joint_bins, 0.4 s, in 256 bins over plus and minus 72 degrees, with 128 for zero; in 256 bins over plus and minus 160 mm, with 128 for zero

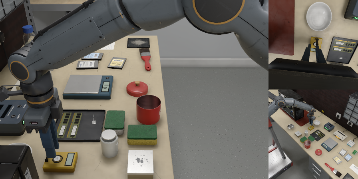R joints -72 49 72 0 58 -19, 284 690 77, 0 0 -100, 100 0 0, 22. Torso joints 592. Camera -253 445 639, 83 2 -56, 2 -100 -1

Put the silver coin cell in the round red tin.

127 133 118 128 133 129 43 128
